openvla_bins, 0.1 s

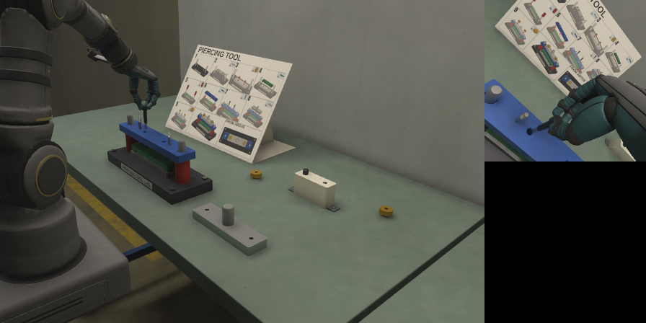R -247 -145 1120, -2 91 41, 75 -25 61, 7, tips 13 27 104, 20 47 106, 5 45 105. Base. Camera 500, 2 -92 -40

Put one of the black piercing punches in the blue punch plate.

127 129 129 128 128 128 0 128 128 128 128 128 128 128 128 128 128 128 128
